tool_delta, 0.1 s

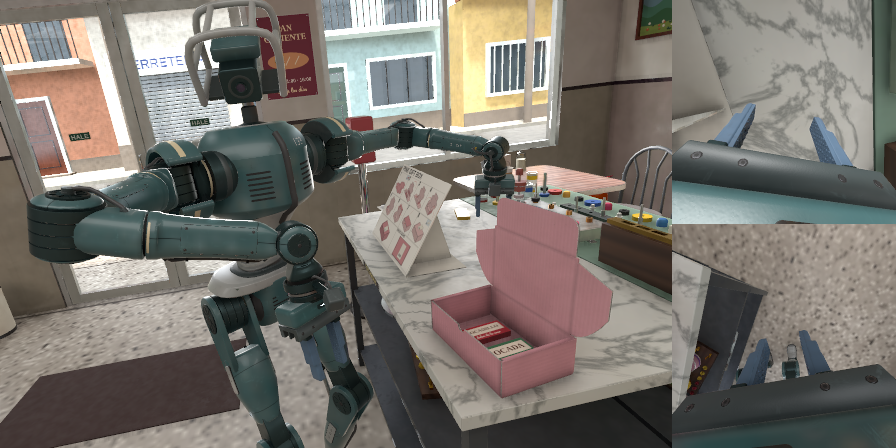R -57 403 533, 14 98 -11, -71 2 -71, 41. L 451 394 1181, 3 98 17, 96 3 -29, 73. Base. Camera 530, -3 30 95, 99 11 0

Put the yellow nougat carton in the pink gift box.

R500500500 L553513533501502489500 B500500500
